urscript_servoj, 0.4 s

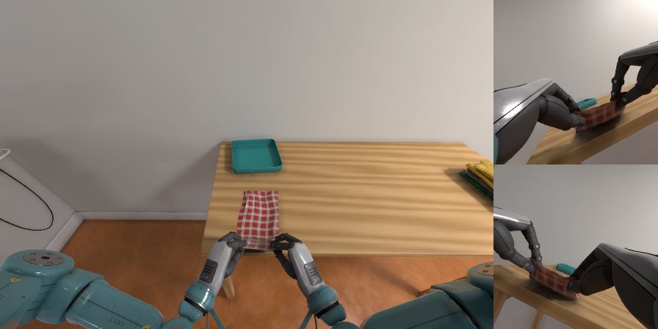R joints 53 45 -117 128 -67 -81 127, 370 -75 48, 63 49 -60, 70 -1 72, 0, tips 11 37 125, 17 49 125, 4 50 126. L joints 53 34 -115 124 -61 -83 122, 371 13 47, 61 -51 -61, -70 1 -71, 0, tips 14 -39 125, 20 -51 126, 4 -50 125. Torso joints 251. Base. Head 0 43. Camera 174 0 530, 73 0 -68, 0 -100 0
servoj([0.9256, 0.7868, -2.0491, 2.2375, -1.1748, -1.4087, 2.2170]) # right
rq_move(255) # right
set_thumb([0.011, 0.037, 0.125]) # right
set_index([0.017, 0.049, 0.125]) # right
set_middle([0.004, 0.050, 0.126]) # right
servoj([0.9271, 0.5859, -2.0156, 2.1711, -1.0711, -1.4439, 2.1226]) # left
rq_move(255) # left
set_thumb([0.014, -0.039, 0.125]) # left
set_index([0.020, -0.051, 0.126]) # left
set_middle([0.004, -0.050, 0.125]) # left
set_torso([0.251])
set_base([0.000, 0.000, 0.0000])
set_head([0.0013, 0.7518])

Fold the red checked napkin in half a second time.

servoj([1.0370, 0.8375, -1.9945, 2.3863, -0.8789, -1.3547, 2.1610]) # right
set_thumb([0.017, 0.061, 0.117]) # right
set_index([0.020, 0.035, 0.119]) # right
set_middle([0.004, 0.042, 0.122]) # right
servoj([1.0197, 0.6313, -1.9217, 2.3053, -0.7744, -1.3719, 2.0648]) # left
set_thumb([0.017, -0.061, 0.117]) # left
set_index([0.019, -0.036, 0.119]) # left
set_middle([0.004, -0.045, 0.122]) # left
